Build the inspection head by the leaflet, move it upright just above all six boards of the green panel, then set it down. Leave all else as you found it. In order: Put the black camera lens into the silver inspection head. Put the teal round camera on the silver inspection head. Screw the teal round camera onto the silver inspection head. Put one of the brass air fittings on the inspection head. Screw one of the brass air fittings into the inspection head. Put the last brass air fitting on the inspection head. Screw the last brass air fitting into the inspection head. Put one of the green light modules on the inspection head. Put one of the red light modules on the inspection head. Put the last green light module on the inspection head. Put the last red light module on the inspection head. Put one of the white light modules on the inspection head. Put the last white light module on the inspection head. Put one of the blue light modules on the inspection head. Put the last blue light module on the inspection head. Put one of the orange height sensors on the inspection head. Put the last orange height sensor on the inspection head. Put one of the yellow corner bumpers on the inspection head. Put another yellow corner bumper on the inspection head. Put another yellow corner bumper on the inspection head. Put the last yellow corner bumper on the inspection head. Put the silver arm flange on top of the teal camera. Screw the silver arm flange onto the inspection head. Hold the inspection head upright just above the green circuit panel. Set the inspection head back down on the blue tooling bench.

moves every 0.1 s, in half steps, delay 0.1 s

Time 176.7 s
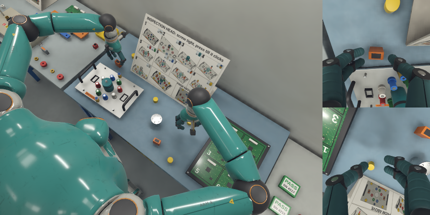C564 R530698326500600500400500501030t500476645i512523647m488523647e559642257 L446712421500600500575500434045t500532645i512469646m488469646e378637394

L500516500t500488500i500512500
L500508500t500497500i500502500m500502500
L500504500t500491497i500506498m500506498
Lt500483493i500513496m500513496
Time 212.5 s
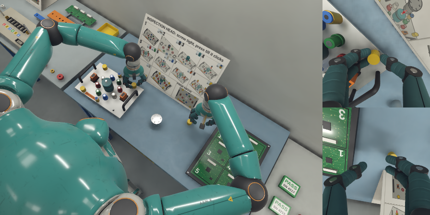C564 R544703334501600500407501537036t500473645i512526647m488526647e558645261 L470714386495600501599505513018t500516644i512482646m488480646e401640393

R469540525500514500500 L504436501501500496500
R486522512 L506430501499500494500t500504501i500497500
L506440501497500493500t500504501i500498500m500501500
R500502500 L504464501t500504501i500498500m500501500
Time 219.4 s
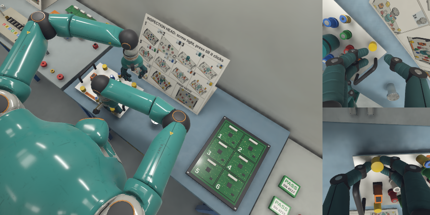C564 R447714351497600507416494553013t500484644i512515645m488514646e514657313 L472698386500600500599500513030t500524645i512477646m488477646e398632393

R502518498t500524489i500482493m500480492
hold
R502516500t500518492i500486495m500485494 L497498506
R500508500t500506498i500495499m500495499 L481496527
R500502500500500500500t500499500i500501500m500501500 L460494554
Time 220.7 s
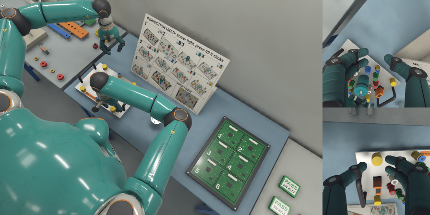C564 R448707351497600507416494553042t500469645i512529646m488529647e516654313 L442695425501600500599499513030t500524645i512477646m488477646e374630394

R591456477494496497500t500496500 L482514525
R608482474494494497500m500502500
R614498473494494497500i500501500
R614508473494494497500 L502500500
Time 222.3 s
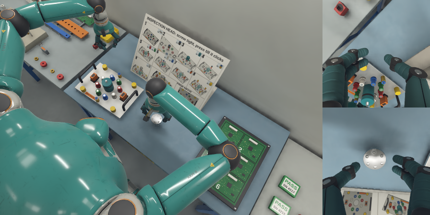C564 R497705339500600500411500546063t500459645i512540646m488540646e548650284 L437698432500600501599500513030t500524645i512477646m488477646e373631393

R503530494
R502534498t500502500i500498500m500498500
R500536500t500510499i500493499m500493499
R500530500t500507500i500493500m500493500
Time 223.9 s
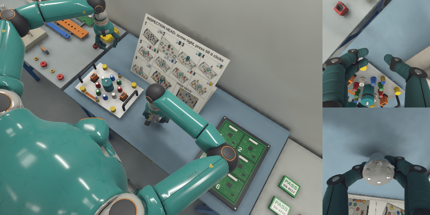C564 R497710338500600500407500537026t500479644i512523646m488522646e548653283 L437698432500600501599500513030t500524645i512477646m488477646e373631393

R447434538498432500500
R440450545498426500500
R440466545498426502500
R442472543500426502500
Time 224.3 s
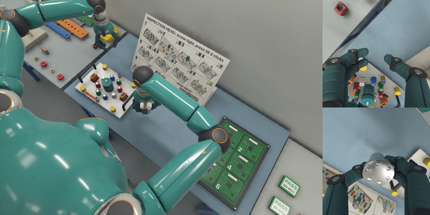C564 R485697347501600499401500486026t500479644i512523646m488522646e541645295 L437698432500600501599500513030t500524645i512477646m488477646e373631393

R442478541500426500500
R442484541500426500500
R442488543500426500500
R444490541500426500500
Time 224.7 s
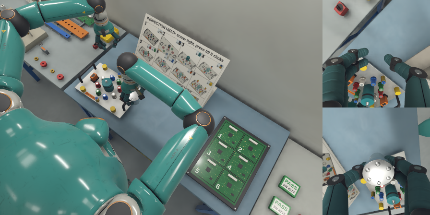C564 R472693356500600499424500435026t500479644i512523646m488522646e529641306 L437698432500600501599500513030t500524645i512477646m488477646e373631393

R442490543500426502500
R440490545500426502500
R437490546500426500500
R435490548502426500500
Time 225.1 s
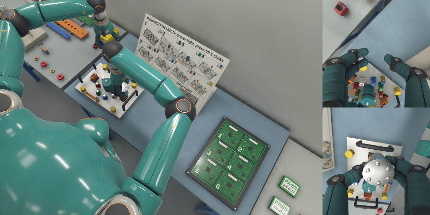C564 R459691366500600498470498405026t500479644i512523646m488522646e516639315 L437698432500600501599500513030t500524645i512477646m488477646e373631393

R428492553502428502500
R419492559500430502500
R426500554500444500500
R444512541502468500500
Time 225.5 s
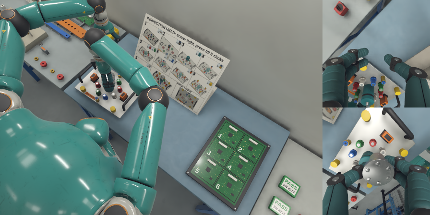C564 R443689377500600498522498402026t500479644i512523646m488522646e495636322 L437698432500600501599500513030t500524645i512477646m488477646e373631393

R470514523504488501500
R490506509
hold
R500500500500500500500
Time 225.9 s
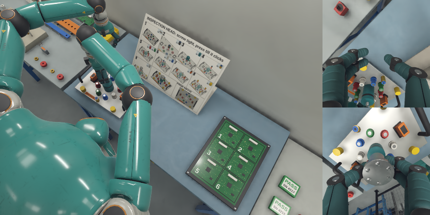C564 R437691382500600499531499405026t500479644i512523646m488522646e483636323 L437698432500600501599500513030t500524645i512477646m488477646e373631393

hold
hold
R500506502498500500500
R499514504496500499500
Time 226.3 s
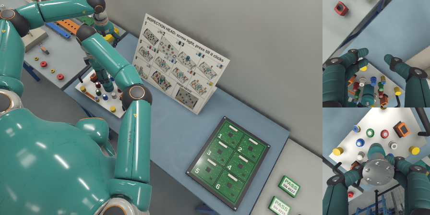C564 R437692382500600499531499405026t500479644i512523646m488522646e483636323 L437698432500600501599500513030t500524645i512477646m488477646e373631393

R498516502
R500512502
R500510500
R500510500
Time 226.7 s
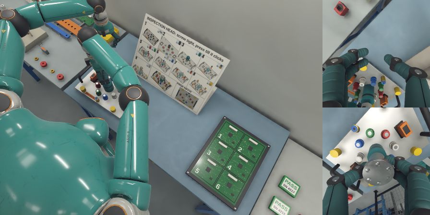C564 R437695382500600497531497405026t500479644i512523646m488522646e481638324 L437698432500600501599500513030t500524645i512477646m488477646e373631393

R498510500
R498508500500508500500
R498510500500546500500e502500500
R500512500500588500500e504502501
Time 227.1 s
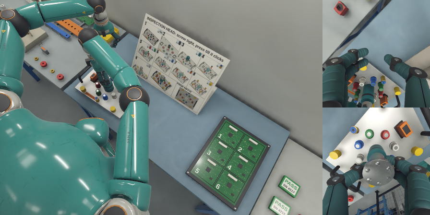C564 R437696382500600497524497403026t500479644i512523646m488522646e481638323 L437698432500600501599500513030t500524645i512477646m488477646e373631393

R500512500500610500500e506508501
R500512500500614502500e510510502
R500512500500614500500e512510500
R500512500500614500500e512510500
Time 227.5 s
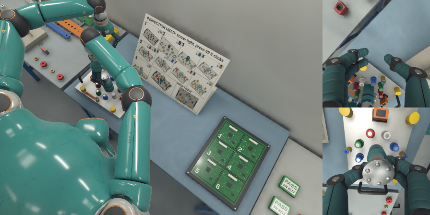C564 R438696382498600497447496415026t500479644i512523646m488522646e482638323 L437698432500600501599500513030t500524645i512477646m488477646e373631393

R500512498500614500500e512510500
R500512498500612498500e510508500
R500512498498614498500e506508499
R500512498498614498500e506508501
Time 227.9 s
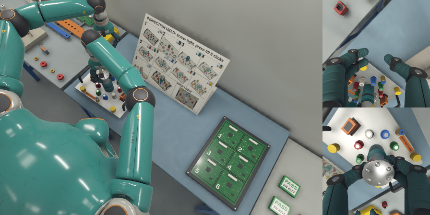C564 R438696382497600499402497483026t500479644i512523646m488522646e485639323 L437698432500600501599500513030t500524645i512477646m488477646e373631393

R500512498500614498500e504508499
R498512498500614498500e500510498
R498512498498614498500e496508499
R498512498496616499500e496508501
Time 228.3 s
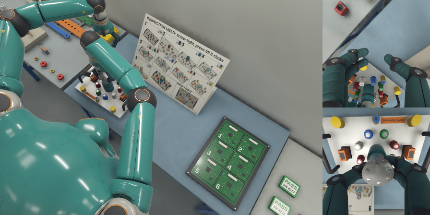C564 R438696381498600501422498562026t500479644i512523646m488522646e486639323 L437697432500600501599500513030t500524645i512477646m488477646e373631393

R498512498498614500500e498510502
R498512498498614500500e498510500
R496512497498614500500e496510499
R496512497498610500500e496510499
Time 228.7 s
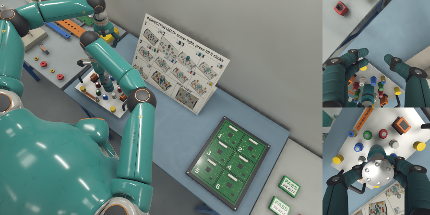C564 R438696381498600500495500600026t500479644i512523646m488522646e486640323 L437698432500600501599500513030t500524645i512477646m488477646e373631393

R498512498498582500500e496508499
R498512498498554500500e496508501
R498512498498542500500t500525489
R498512498498540500500
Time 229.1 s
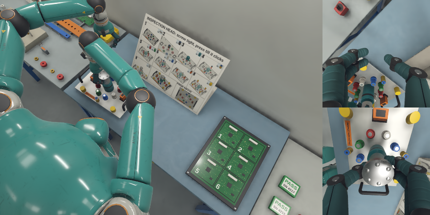C564 R438696381499600501548500588026t500479644i512523646m488522646e486641323 L437698432500600501599500513030t500524645i512477646m488477646e373631393

R498512498498538500500
R498512498498542502500
R496512499498570502500
R496512499498598502500
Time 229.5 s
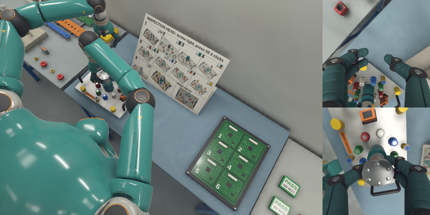C564 R437696381499600500574500567026t500479644i512523646m488522646e485641323 L437698432500600501599500513030t500524645i512477646m488477646e373631393

R496512499498610500500e494506501
R496512499498614500500t500519493i500482494m500483495e494504501
R496508501498614502500t500507498i500494499m500494499e494508499
R498504502498606502500t500499500i500501500m500501500e496508499
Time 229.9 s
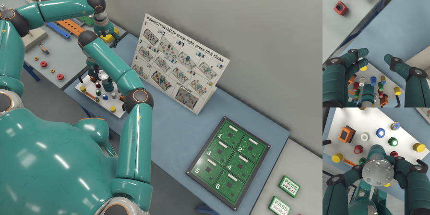C564 R437696381500600500600500492027t500479644i512523646m488522646e484642323 L437698432500600501599500513030t500524645i512477646m488477646e373631394

R498504500500568502500t500498500i500502500m500502500
R496504499500526500500t500497500i500503500m500503500
Rt500496500i500503500m500503500
Rt500491500i500507500m500508500
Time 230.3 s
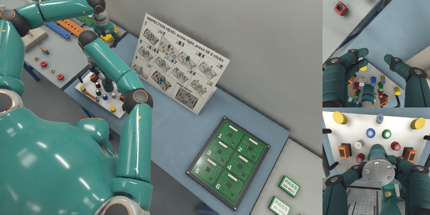C564 R437696382499600499589500453033t500476645i512527646m488526646e484643323 L437698432500600501599500513030t500524645i512477646m488477646e373631394

Ri500508500
Ri500504500m500504500
Rt500497500
R504498501500466500500
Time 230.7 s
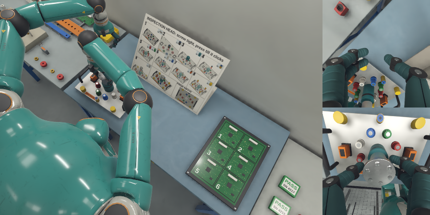C564 R437696382499600500589500453048t500468645i512533646m488532646e483643323 L437698432500600501599500513030t500524645i512477646m488477646e373631394

R506492501500418500500
R504492501500392502500
R502498500500386502500
R500502498500384500500e500490500
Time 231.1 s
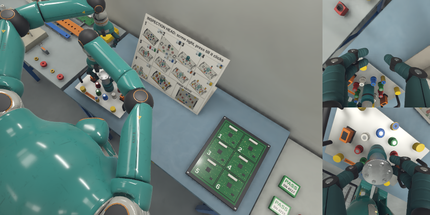C564 R437695382499600499599501513049t500467645i512533646m488532646e484642323 L437698432500600501599500513030t500524645i512477646m488477646e373631394

R500502498500384500500
R502500500500386500500
R500502498500386502500
R500500498500384500500
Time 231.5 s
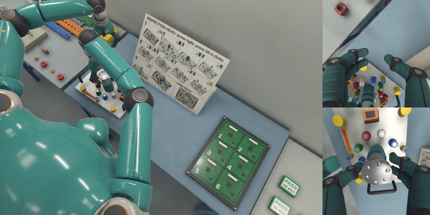C564 R438695381499600499554501584049t500467645i512533646m488532646e484641323 L437698432500600501599500513030t500524645i512477646m488477646e373631393

R502500500500384500500
R502502500500384500500e502492500
R500502500500386500500
R502500500500386500500
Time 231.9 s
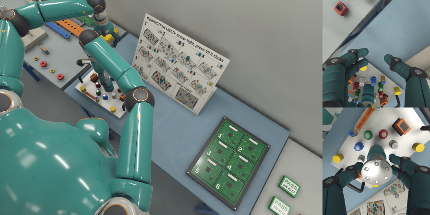C564 R438695381499600500471500596049t500467645i512533646m488532646e485640323 L437698432500600501599500513030t500524645i512477646m488477646e373631393

R502500500500386502500
R502500502500384500500
R502500502500384500500e498492502
R500500502500384500500
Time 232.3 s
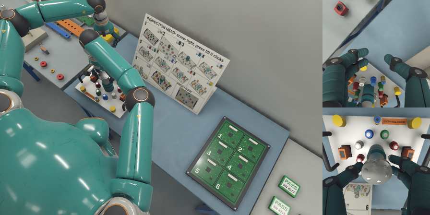C564 R438695382499600500408499540049t500467645i512533646m488532646e485640323 L437698432500600501599500513030t500524645i512477646m488477646e373631393

R500500502500386500500
R500500500500386500500
R500500500500384500500
R500502502500384500500e498494500
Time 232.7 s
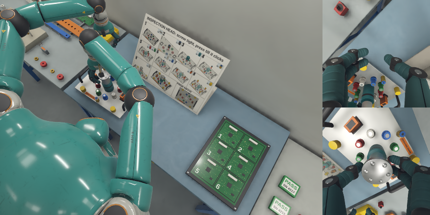C564 R438695382499600499410499456049t500467645i512533646m488532646e485639323 L437698432500600501599500513030t500524645i512477646m488477646e373631394

R498502502500384500500
R498500502500386500500
R498500500500386500500t500500501i500499500m500499500
R500500500500386502500t500509500i500490500m500490500
